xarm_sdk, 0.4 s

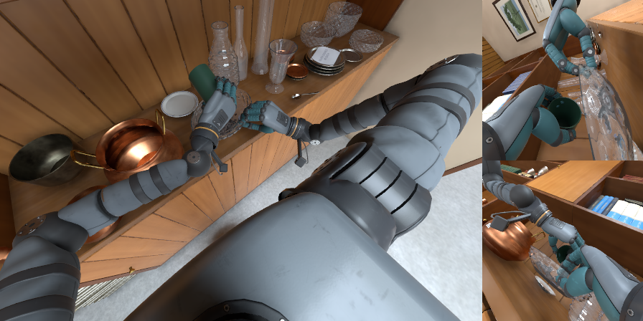R 366 -270 894, 77 44 -46, 30 38 87, 0, tips 16 40 122, 20 57 124, 6 51 125, -12 52 122, -27 56 110. L 447 -228 963, 93 -30 -20, 21 90 -38, 59, tips 17 -11 125, 21 -84 125, 3 -85 125, -13 -82 122, -28 -79 109. Camera 105 -44 1283, 37 -30 -88, -63 -77 0
right.set_servo_cartesian([366.0, -270.3, 894.1, 117.6, 9.2, 124.7])
right.set_gripper_position(0)
right.move_thumb(16.4, 40.1, 122.3)
right.move_index(19.7, 56.8, 124.0)
right.move_middle(5.8, 50.8, 124.5)
right.move_ring(-12.4, 52.4, 121.8)
right.move_little(-27.2, 55.9, 109.6)
left.set_servo_cartesian([446.5, -227.9, 963.1, -117.3, 64.6, -132.5])
left.set_gripper_position(520)
left.move_thumb(17.0, -11.1, 124.6)
left.move_index(21.2, -84.4, 125.5)
left.move_middle(3.1, -85.1, 125.4)
left.move_ring(-12.9, -82.2, 121.8)
left.move_little(-28.0, -79.1, 109.1)

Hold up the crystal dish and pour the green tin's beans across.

right.set_servo_cartesian([365.5, -270.1, 884.0, 116.9, 9.5, 125.1])
right.move_thumb(10.4, 69.1, 107.3)
right.move_index(20.1, 39.8, 116.0)
right.move_middle(4.8, 37.7, 115.5)
right.move_ring(-12.5, 52.5, 121.9)
right.move_little(-26.0, 53.7, 108.9)
left.set_servo_cartesian([464.2, -252.6, 958.1, -136.5, 51.9, -144.2])
left.set_gripper_position(388)
left.move_thumb(17.0, -49.1, 114.6)
left.move_index(20.4, -63.6, 123.2)
left.move_middle(3.9, -70.9, 123.3)
left.move_ring(-12.5, -78.0, 121.5)
left.move_little(-27.9, -79.0, 109.1)
